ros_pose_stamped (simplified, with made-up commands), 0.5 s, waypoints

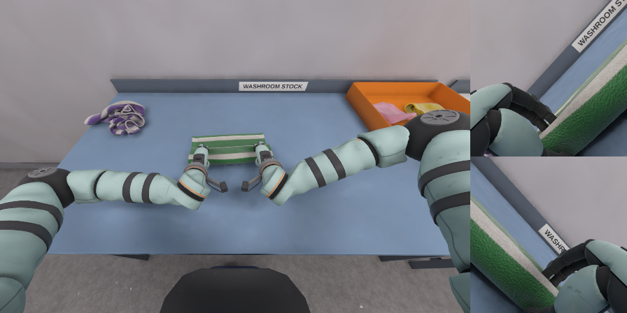R 532 -80 827, 50 4 -87, 87 6 50, 35, tips 13 17 104, 18 64 105, 3 65 105. L 522 103 827, 50 3 -87, -86 -6 -50, 35, tips 13 -15 105, 18 -62 106, 3 -63 105. Base. Head 0 40. Camera 191 0 1278, 60 0 -80, 0 -100 0
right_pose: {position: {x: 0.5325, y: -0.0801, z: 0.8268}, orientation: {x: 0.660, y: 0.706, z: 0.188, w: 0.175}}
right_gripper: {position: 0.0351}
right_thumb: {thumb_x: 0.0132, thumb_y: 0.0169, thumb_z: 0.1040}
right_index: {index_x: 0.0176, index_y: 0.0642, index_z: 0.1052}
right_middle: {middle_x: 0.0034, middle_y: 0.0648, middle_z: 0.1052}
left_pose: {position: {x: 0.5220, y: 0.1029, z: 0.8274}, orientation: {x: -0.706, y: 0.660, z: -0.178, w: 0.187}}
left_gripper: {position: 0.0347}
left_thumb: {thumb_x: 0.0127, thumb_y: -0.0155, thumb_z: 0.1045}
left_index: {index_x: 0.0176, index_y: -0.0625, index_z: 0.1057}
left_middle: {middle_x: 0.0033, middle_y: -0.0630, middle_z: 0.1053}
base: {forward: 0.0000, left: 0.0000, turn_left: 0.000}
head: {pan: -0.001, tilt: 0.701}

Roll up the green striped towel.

right_pose: {position: {x: 0.5363, y: -0.0797, z: 0.8238}, orientation: {x: 0.660, y: 0.706, z: 0.189, w: 0.175}}
right_gripper: {position: 0.0000}
right_thumb: {thumb_x: 0.0146, thumb_y: 0.0398, thumb_z: 0.0994}
right_index: {index_x: 0.0169, index_y: 0.0459, index_z: 0.1021}
right_middle: {middle_x: 0.0032, middle_y: 0.0511, middle_z: 0.1031}
left_pose: {position: {x: 0.5258, y: 0.1032, z: 0.8243}, orientation: {x: -0.706, y: 0.660, z: -0.178, w: 0.187}}
left_gripper: {position: 0.0000}
left_thumb: {thumb_x: 0.0142, thumb_y: -0.0398, thumb_z: 0.0982}
left_index: {index_x: 0.0172, index_y: -0.0450, index_z: 0.1011}
left_middle: {middle_x: 0.0033, middle_y: -0.0517, middle_z: 0.1022}
base: {forward: 0.0002, left: 0.0000, turn_left: 0.000}
head: {pan: -0.002, tilt: 0.701}
